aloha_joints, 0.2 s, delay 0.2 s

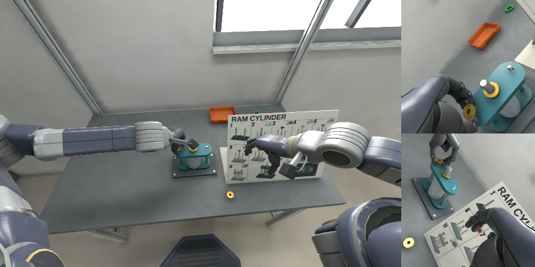R joints 92 102 -96 135 83 -42 18, 347 -222 201, 0 0 -100, 87 50 0, 76, tips 14 1 124, 23 93 126, 6 93 126, -10 40 66, -22 39 59. L joints 34 89 -101 113 48 -66 75, 454 49 153, 0 0 -100, -96 28 0, 20, tips 16 -31 123, 24 -65 125, 6 -66 125, -10 -43 55, -22 -42 51. Torso joints 592. Base. Head -5 50. Camera 109 -8 649, 64 -5 -77, -9 -100 0
[0.585, 1.554, -1.770, 1.980, 0.846, -1.159, 1.307, 0.21, 0.016, -0.031, 0.123, 0.024, -0.065, 0.125, 0.006, -0.066, 0.125, -0.010, -0.043, 0.055, -0.022, -0.042, 0.051, 1.597, 1.773, -1.672, 2.354, 1.456, -0.734, 0.313, 0.79, 0.014, 0.001, 0.124, 0.023, 0.093, 0.126, 0.006, 0.093, 0.126, -0.010, 0.040, 0.066, -0.022, 0.039, 0.059, 0.592, 0.000, 0.000, 0.000, -0.086, 0.871]

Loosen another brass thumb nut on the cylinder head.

[0.219, 1.508, -1.710, 1.763, 0.947, -1.817, 2.148, 0.05, 0.017, -0.047, 0.118, 0.023, -0.058, 0.123, 0.006, -0.060, 0.122, -0.010, -0.044, 0.055, -0.022, -0.042, 0.051, 1.597, 1.775, -1.670, 2.355, 1.458, -0.734, 0.314, 0.79, 0.015, 0.001, 0.124, 0.023, 0.093, 0.126, 0.006, 0.093, 0.126, -0.010, 0.040, 0.066, -0.021, 0.039, 0.059, 0.591, 0.000, 0.000, 0.000, -0.085, 0.871]
